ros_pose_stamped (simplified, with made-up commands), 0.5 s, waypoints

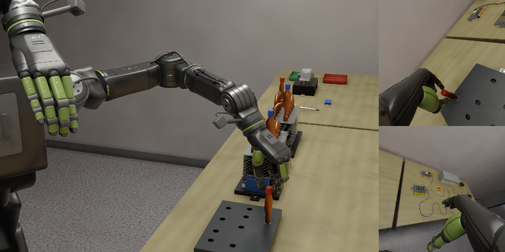R 423 55 379, 0 0 -100, 100 0 0, 96, tips 15 -12 123, 21 106 124, 4 106 125, -13 107 122, -28 104 102. L 438 552 118, 1 1 -100, -97 -26 -1, 13, tips 15 -27 125, 15 -67 125, 6 -44 74, -10 -40 66, -22 -39 59. Base. Camera 1156 -205 610, -77 56 -31, 59 81 0
right_pose: {position: {x: 0.4235, y: 0.0548, z: 0.3790}, orientation: {x: -0.707, y: -0.707, z: 0.002, w: 0.000}}
right_gripper: {position: 0.0960}
right_thumb: {thumb_x: 0.0149, thumb_y: -0.0120, thumb_z: 0.1231}
right_index: {index_x: 0.0211, index_y: 0.1056, index_z: 0.1242}
right_middle: {middle_x: 0.0039, middle_y: 0.1063, middle_z: 0.1253}
right_ring: {ring_x: -0.0125, ring_y: 0.1067, ring_z: 0.1216}
right_little: {little_x: -0.0282, little_y: 0.1044, little_z: 0.1022}
left_pose: {position: {x: 0.4379, y: 0.5522, z: 0.1181}, orientation: {x: -0.794, y: 0.608, z: -0.001, w: 0.007}}
left_gripper: {position: 0.0128}
left_thumb: {thumb_x: 0.0148, thumb_y: -0.0274, thumb_z: 0.1247}
left_index: {index_x: 0.0154, index_y: -0.0665, index_z: 0.1252}
left_middle: {middle_x: 0.0064, middle_y: -0.0439, middle_z: 0.0744}
left_ring: {ring_x: -0.0096, ring_y: -0.0403, ring_z: 0.0656}
left_little: {little_x: -0.0216, little_y: -0.0391, little_z: 0.0595}
base: {forward: 0.0000, left: 0.0000, turn_left: 0.000}

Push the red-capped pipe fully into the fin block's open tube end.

right_pose: {position: {x: 0.4234, y: 0.0547, z: 0.3791}, orientation: {x: -0.707, y: -0.707, z: 0.001, w: 0.000}}
left_pose: {position: {x: 0.4376, y: 0.5527, z: 0.1183}, orientation: {x: -0.794, y: 0.608, z: -0.001, w: 0.007}}
left_gripper: {position: 0.0027}
left_thumb: {thumb_x: 0.0148, thumb_y: -0.0362, thumb_z: 0.1247}
left_index: {index_x: 0.0154, index_y: -0.0605, index_z: 0.1253}
left_middle: {middle_x: 0.0063, middle_y: -0.0438, middle_z: 0.0744}
left_ring: {ring_x: -0.0097, ring_y: -0.0402, ring_z: 0.0653}
left_little: {little_x: -0.0215, little_y: -0.0391, little_z: 0.0595}
base: {forward: -0.0002, left: -0.0001, turn_left: 0.000}
